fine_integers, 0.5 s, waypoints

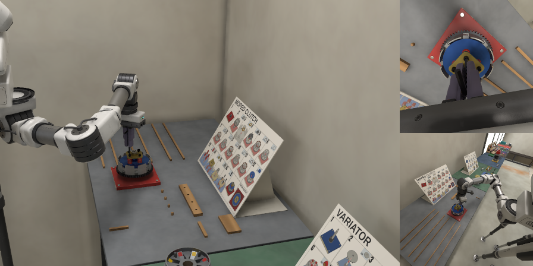R 605 11 153, 0 0 -100, -79 62 0, 4. Base. Camera 347 -1602 903, 28 87 -40, 95 -30 3
60501,1105,15270,13701,-28251,-36,450,0,0,0

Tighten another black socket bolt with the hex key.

60526,1045,14668,10788,-29492,-41,0,20,-2,0
